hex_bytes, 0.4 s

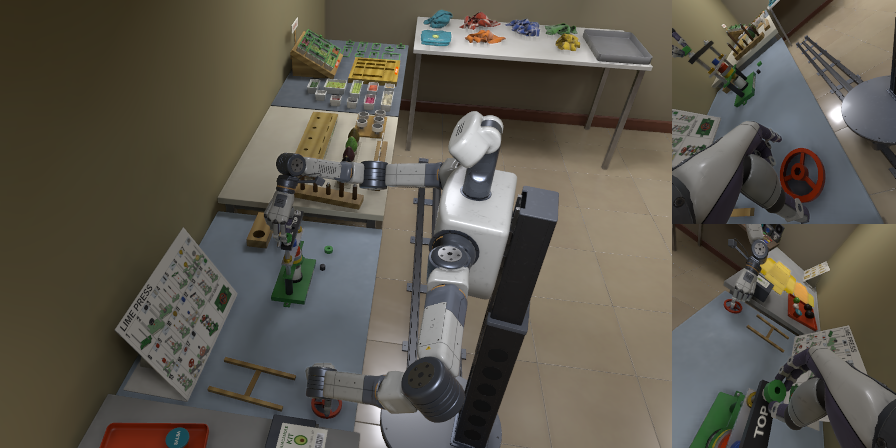R -141 1058 1291, 0 100 0, -32 0 -95, 23, tips 16 23 125, 24 64 126, 6 59 125, -10 43 56, -22 42 50. L -2 1273 875, 0 100 0, 3 0 -100, 69, tips 15 11 123, 15 -104 124, 6 -44 74, -10 -40 66, -22 -39 59. Base. Camera 2088, 1 62 79, 100 -2 0

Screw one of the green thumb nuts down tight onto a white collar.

7E981083B82380E7F0EAD800800800800800800800800800800800800800800800800800800800800800470800800800800800800800800800800800800800800800800800800
